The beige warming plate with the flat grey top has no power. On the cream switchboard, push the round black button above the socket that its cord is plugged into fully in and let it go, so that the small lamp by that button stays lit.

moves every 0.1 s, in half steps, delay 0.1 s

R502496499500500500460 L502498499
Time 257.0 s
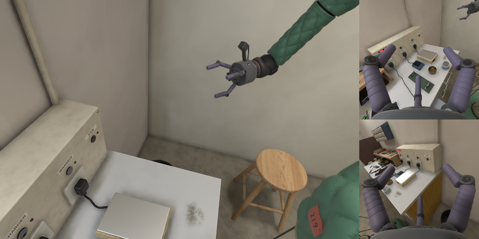C542 R539589399414507450450467580102e622507402 L522582225455507589584471545102e578496182

R495500492502500496460
R483506478505498492460
R467514457509498487500
R451520439513498480460
R435526421517496475460
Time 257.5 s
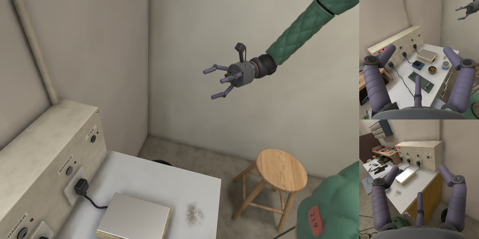C542 R536590395415512449448467579080e621506401 L521582225455507589584471545102e578496182

R423532407521496470460
R415536398523496466460
R411538395524496468466
R411538395526498469500
R410538396527498471500
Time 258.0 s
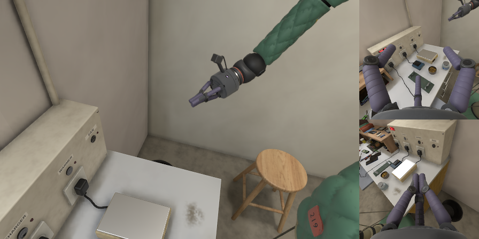C542 R519597377421537451439468573002e611500393 L521582225455507589584470545102e578496182

R409538399526500474500 L503496501
R407536400526502474500
R407536400526504478500
R405538400526506481500
R404538402525508484500
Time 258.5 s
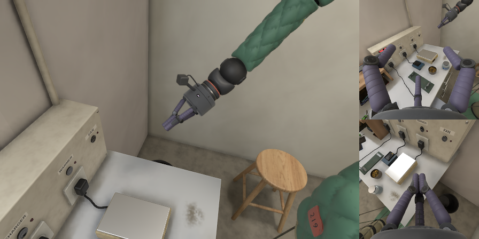C542 R501606356430558459434467567002e596498380 L521582225455507589584470545102e578496182

R401538404526510485500
R398538408525512487500
R397538409524514489500
R396538415522516490500
R396538419523518492500
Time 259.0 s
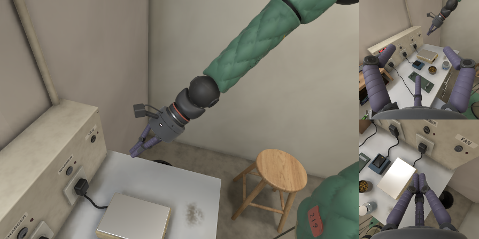C542 R480614338434571475435462566002e580505363 L521582225455507589584470545102e578496182

R399534432522518493500
R403532446518518495500
R415524464515516497500
R432520482512512500500
R452512495509508499500
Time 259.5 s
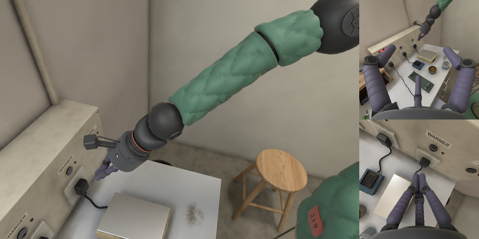C542 R461621325436577493440457567002e570521344 L521582225455507589584470545102e578495182

hold
hold
hold
R501496502
hold
hold
